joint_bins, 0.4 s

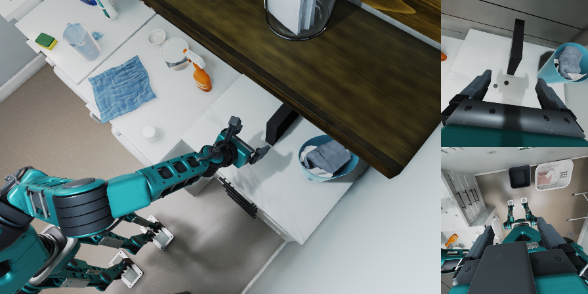R joints 160 -3 -125 58 -15 107 -131, 347 11 579, 0 0 -100, 0 -100 0, 94. L joints 129 18 129 97 130 -3 -80, 339 696 221, 6 71 -71, 100 -4 4, 94. Torso joints 264. Camera 536 468 1030, -30 18 -94, 76 64 -12

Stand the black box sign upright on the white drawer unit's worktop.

128 128 128 128 128 128 128 255 128 127 128 129 128 128 128 255 128
